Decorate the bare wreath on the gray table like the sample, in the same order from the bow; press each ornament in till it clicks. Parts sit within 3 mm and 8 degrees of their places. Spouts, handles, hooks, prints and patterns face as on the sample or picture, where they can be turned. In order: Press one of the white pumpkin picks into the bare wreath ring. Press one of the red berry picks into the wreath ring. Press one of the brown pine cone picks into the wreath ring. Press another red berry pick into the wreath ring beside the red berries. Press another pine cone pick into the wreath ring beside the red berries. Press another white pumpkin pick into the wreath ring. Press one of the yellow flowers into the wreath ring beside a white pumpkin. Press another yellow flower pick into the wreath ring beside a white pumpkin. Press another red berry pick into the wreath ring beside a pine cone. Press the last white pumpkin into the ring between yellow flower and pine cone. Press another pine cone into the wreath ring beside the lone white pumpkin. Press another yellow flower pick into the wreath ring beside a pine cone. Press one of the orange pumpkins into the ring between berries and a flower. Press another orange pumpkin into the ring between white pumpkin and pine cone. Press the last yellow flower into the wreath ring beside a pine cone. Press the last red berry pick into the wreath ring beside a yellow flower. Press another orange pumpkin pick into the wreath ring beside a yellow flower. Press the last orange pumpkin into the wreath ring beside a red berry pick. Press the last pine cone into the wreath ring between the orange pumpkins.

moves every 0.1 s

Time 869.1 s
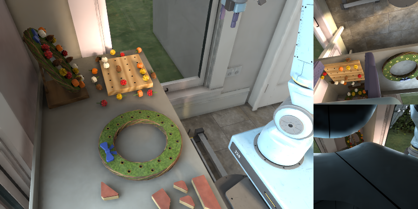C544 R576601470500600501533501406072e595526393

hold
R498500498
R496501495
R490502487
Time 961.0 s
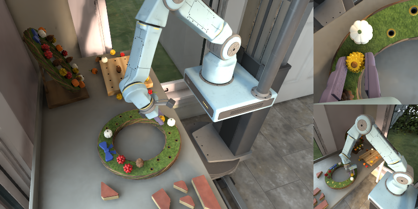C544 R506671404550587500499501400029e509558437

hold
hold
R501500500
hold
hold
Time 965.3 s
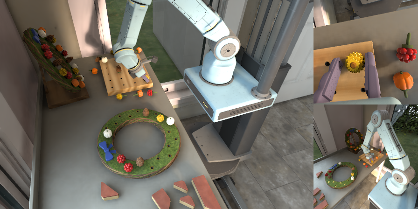C544 R490671473546587517534500406039e501553470

hold
hold
hold
hold
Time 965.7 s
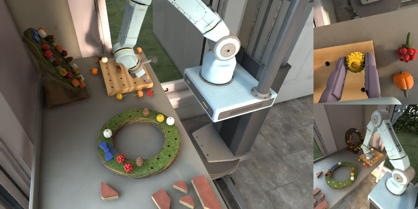C544 R490672473546587517534500406029e501553470

hold
hold
R500496500
R500490499
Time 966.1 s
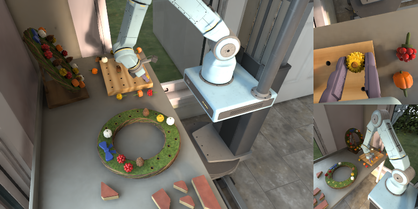C544 R490670473547587517534501406028e502553470

R501477498499499500500
R503467493
R509467475500497500500
R514473457500495499500
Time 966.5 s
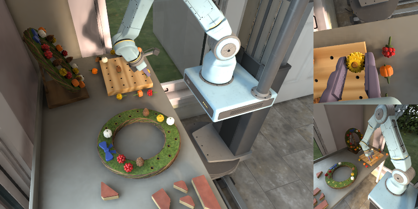C544 R491659468546587517536500407028e511545469

R517480447500493499500
R519486445500493500500
R519492444500493500500
R519495444500493500500
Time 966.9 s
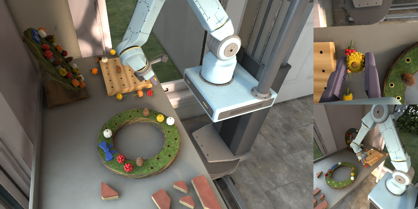C544 R500652441544587523547500412028e518542458

R519498443500493500500
R519500442500493500500
R519502442500493499500
R518505443499494499500
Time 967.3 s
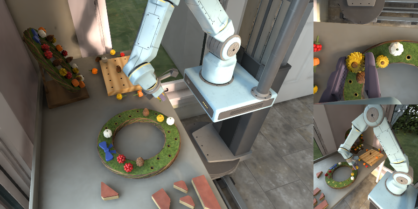C544 R508652416541587528556500417028e520545445

R518510443499494500500
R518514446500493500500
R515518456500494500500
R511520467499496500500
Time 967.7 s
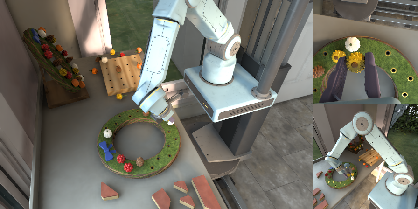C544 R515659394539587532563500423028e520553430

R506517481
R501511493
R500505500
R500502501
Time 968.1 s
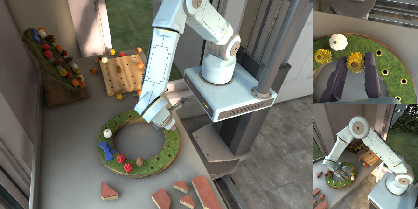C544 R516663391538587531564500423028e519558425

hold
hold
R499500501
R499502503
R498503504
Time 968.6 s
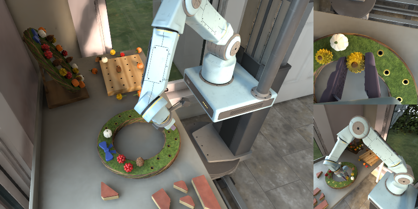C544 R516664392538587531564500423028e519558425

R498503504
R498504502
R499505501
R500506500
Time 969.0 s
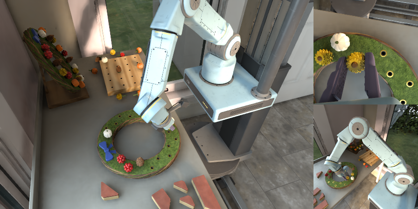C544 R515666393538587531564500423028e518559425

R501506500
R500506500
R500505500
R499505500
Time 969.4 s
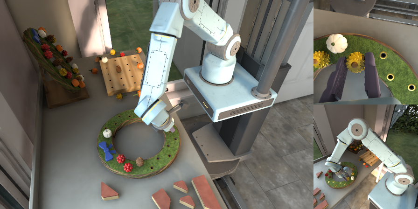C544 R515668393539587531564499423028e517560424

R499506500
R500506500
R500506500
R500505500
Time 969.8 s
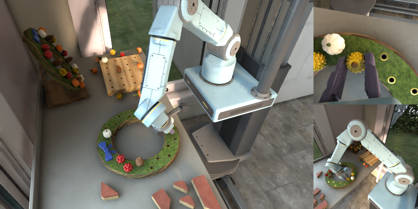C544 R515671393538587531564500423028e516562423

R500505499
R500506500
R500507500
R500510500
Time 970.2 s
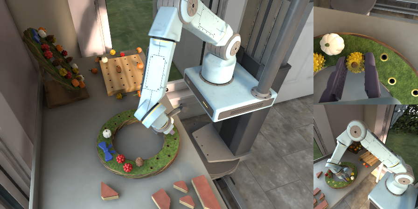C544 R515671393538587532564500423028e516562423

R500512500
R500500500
hold
R500500500500500500500
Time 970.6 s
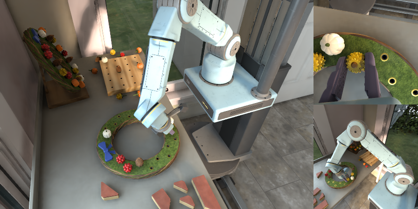C544 R515671393538587531564499423028e516562423

hold
hold
hold
R500500500501500500510
R500500500501500500507
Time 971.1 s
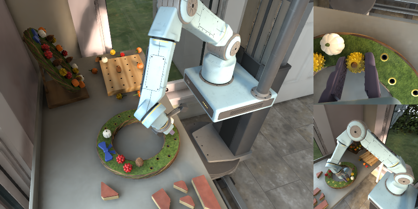C544 R515671392539587531564499423033e516562423

hold
hold
hold
R501499499
R502497499
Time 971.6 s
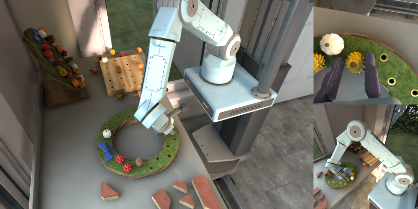C544 R515671392539587532564500423036e516562422

R501494499
R500487502500500501500
R498476506499500501500
R493473517498501503500
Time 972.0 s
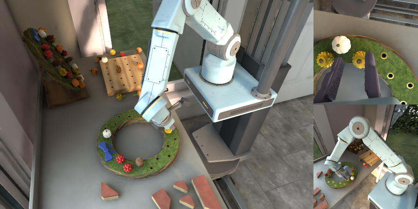C544 R515665393538587532564500423036e519558425

R485480536497503505500
R479488550497505507500
R477493555496505508500
R477495555496505508500
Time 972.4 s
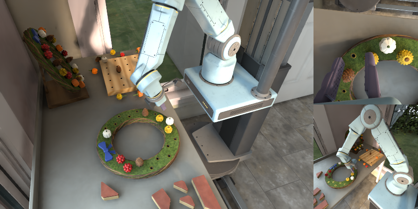C544 R506658416529593524558502419036e521546440

R477497555496505508500
R477498555496504509500
R477499554496504509500
R477499555496505509500
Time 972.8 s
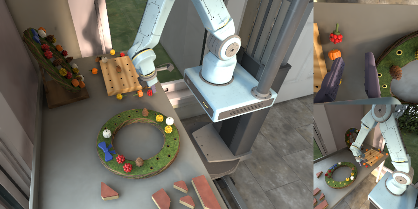C544 R496657440518597516552504415036e523539454

R477500555496505508500
R477500555496505508500
R477500555496505509500
R477501555496504509500
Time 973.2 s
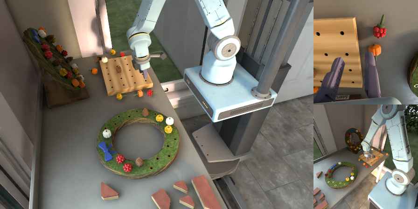C544 R486657465507599509545505411036e524536468

R476502554496504508500
R476502555496505508500
R476502555496505509500
R476503555496505509500
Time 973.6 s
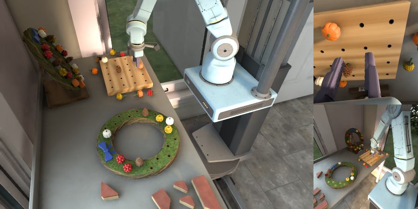C544 R477658486496600503539504408036e522537484

R476504555496505508500
R476505556496505508500
R476505554496505509500
R476507555496505509500
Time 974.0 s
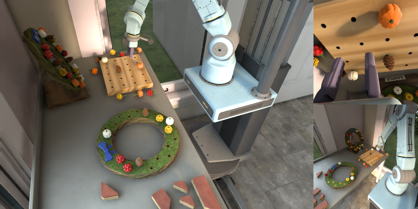C544 R466661513482598497530503405036e520541504

R476509555496505509500
R477511550496504508500
R480513540497503506500
R486513528498503505500
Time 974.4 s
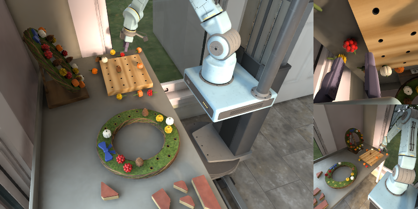C544 R457666533472596494525501403036e520551524

R492510514
R496506505
hold
R500501500
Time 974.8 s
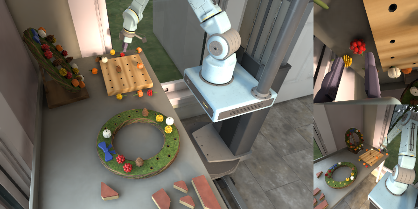C544 R455668536470595494524501403036e519554528

hold
hold
R498509499499500500500
R495517498
R494520498499499500500
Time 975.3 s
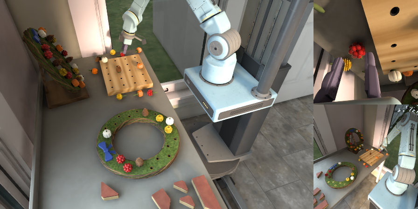C544 R454672535470595493524500403036e516557530

R495516498
R496514499500500500500
R496510500
R498506500
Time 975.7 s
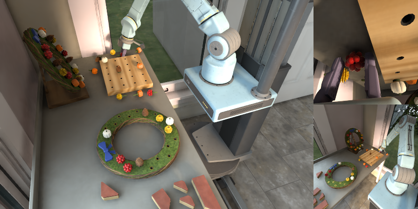C544 R452678535470595492524500403036e513561531

hold
hold
R500500500500500500464
hold
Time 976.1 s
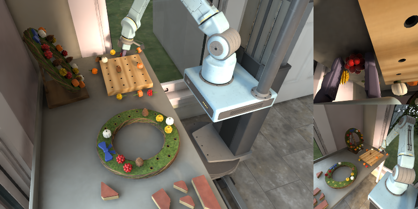C544 R452679535470595492524500403036e512562531

hold
hold
hold
hold
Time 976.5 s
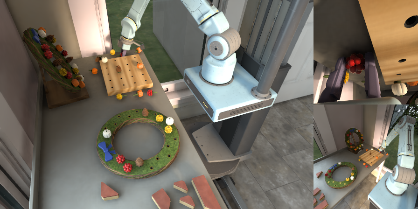C544 R452679535470595492524500403030e512562531

hold
hold
R500495500
R500489499
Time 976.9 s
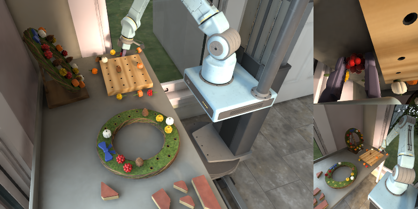C544 R452677535470595492524500403029e513561531

R501478496500501499500
R503469490499502496500
R507468473498504489500
R511474457498506482500e494478455
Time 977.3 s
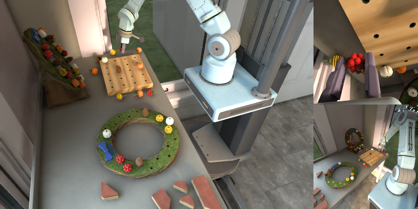C544 R454667530477597492521496402029e515553522

R513480447498507479500
R515485447497508478500
R515488446497508478500
R514490446497508478500
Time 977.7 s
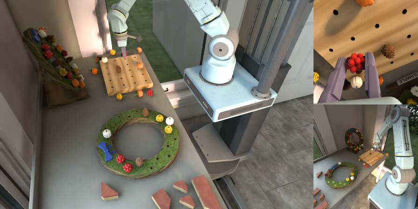C544 R459659507507599488507488401029e511548504

R514490445497508478500
R514492445497508478500
R514493444497508477500
R514494445497508477500
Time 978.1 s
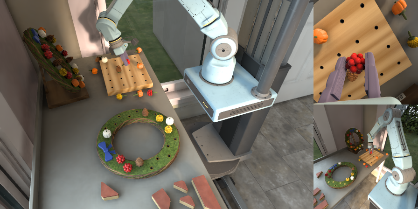C544 R466655480540590480487484402029e505550493

R514495444497508478500
R513496444497508478500
R513497443496508477500
R513498445496508478500
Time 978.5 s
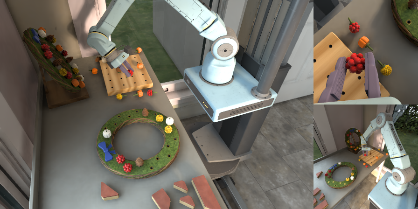C544 R471653458561574472473486405029e497557484

R513499444497509478500
R512501444497509478500
R512505445497508478500
R511508448497508480500
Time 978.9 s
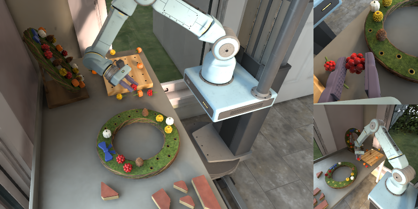C544 R477654431578546459456495410029e489568475

R509514455497507483500
R507518466497505486500
R504517481498503492500
R501512492500502497500
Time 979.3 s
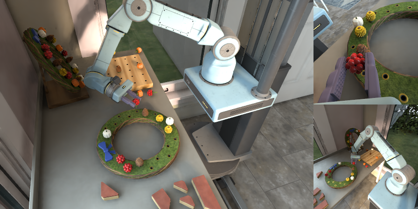C544 R480661419582531452450500414029e482581469

hold
R500502500
hold
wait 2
R500502501
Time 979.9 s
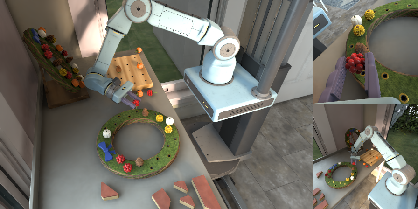C544 R479662418582531452449500414029e482582469

R501504502
R501505501
R500506500
R500506500
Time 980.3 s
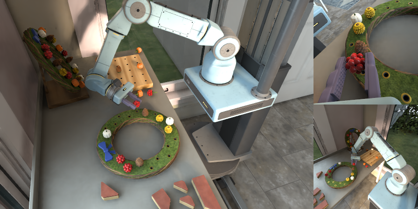C544 R480664419582531452449500414029e481583469

R500506501
R500505500
R500506500
R500506500
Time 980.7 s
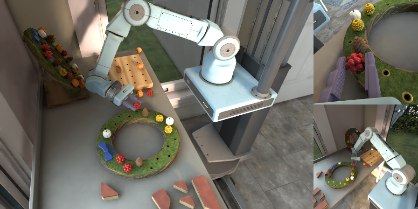C544 R480666419582531452449500414029e480585468

R500506500
R500506500
R500506500
R500505500
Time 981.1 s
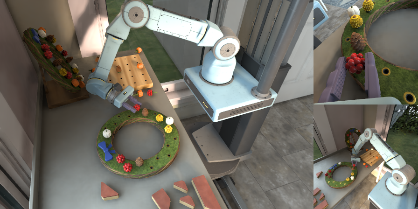C544 R480669419582531452449500414029e480587468

R500505500
R500506500
R500506500
R499508500
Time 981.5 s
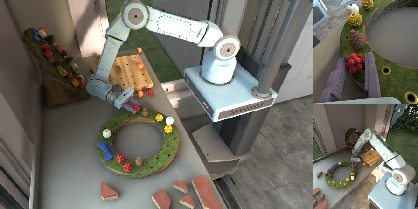C544 R480670419582531452449501414029e479588468

R499511500
R499501500
hold
hold
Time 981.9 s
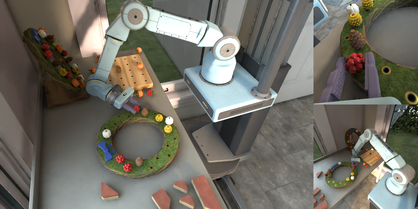C544 R480670419582531452449500414030e479588468

hold
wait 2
R500500500500500500510
R500500500500500501507
hold
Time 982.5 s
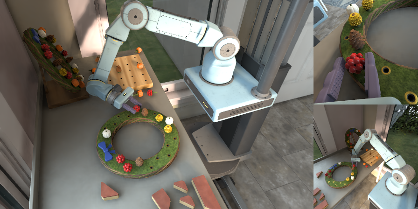C544 R480670419582531452449500414037e479588468

hold
hold
R500500499
R499498498
R499495499500500500503
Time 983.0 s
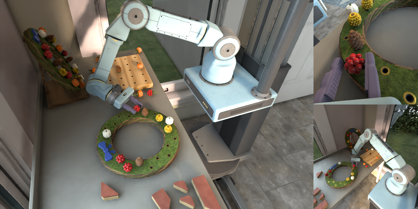C544 R480670419582531452449500414037e479588468

R500489500
R499479502
R495472509501500502500
R486475526504499507500
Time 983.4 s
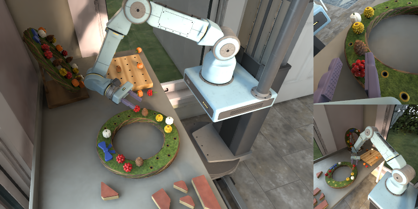C544 R479663419582532452449500414040e482581469

R477482541506499511500
R473487548507499513500
R472491549507499513500
R472494550507499513500
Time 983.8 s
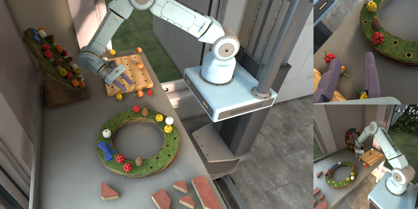C544 R468655439574551457451499413040e486572478

R472496549507498513500
R472497550507498514500
R472498549507499514500
R471498551507499514500
